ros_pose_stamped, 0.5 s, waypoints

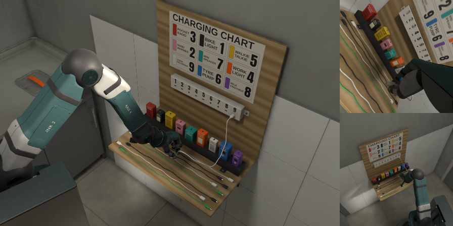R 53 -540 985, -28 -17 -95, 35 -93 6, 1, tips 16 36 124, 17 58 125, 7 45 63. Base. Camera -651 -33 1989, 61 -42 -67, -56 -83 0
pose: {position: {x: 0.0530, y: -0.5396, z: 0.9848}, orientation: {x: 0.971, y: 0.173, z: -0.153, w: 0.059}}
gripper: {position: 0.0008}
thumb: {thumb_x: 0.0165, thumb_y: 0.0355, thumb_z: 0.1238}
index: {index_x: 0.0166, index_y: 0.0579, index_z: 0.1251}
middle: {middle_x: 0.0068, middle_y: 0.0447, middle_z: 0.0626}
base: {forward: 0.0000, left: 0.0000, turn_left: 0.000}

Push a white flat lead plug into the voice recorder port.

pose: {position: {x: 0.0533, y: -0.5398, z: 0.9849}, orientation: {x: 0.971, y: 0.175, z: -0.151, w: 0.059}}
gripper: {position: 0.0000}
thumb: {thumb_x: 0.0179, thumb_y: 0.0484, thumb_z: 0.1197}
index: {index_x: 0.0184, index_y: 0.0450, index_z: 0.1202}
middle: {middle_x: 0.0068, middle_y: 0.0447, middle_z: 0.0625}
base: {forward: 0.1335, left: -0.0172, turn_left: -0.265}
